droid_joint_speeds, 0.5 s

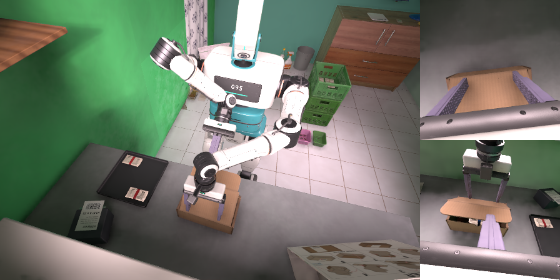R joints 130 1 -118 133 -122 83 138, 436 -19 181, 84 1 -54, 1 -100 0, 0. L joints 95 0 -94 49 -90 86 51, 606 12 105, 14 2 -99, 3 -100 -1, 110. Torso joints 308. Base. Camera 906 124 878, -63 -20 -75, -32 95 2

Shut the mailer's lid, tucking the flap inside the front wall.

[-0.11, -0.09, -0.13, -0.03, -0.16, 0.03, 0.13, 1.00, 0.00, 0.00, 0.00, -0.01, 0.00, 0.00, -0.01, 0.14, 0.000, 0.000, 0.000, 0.000]
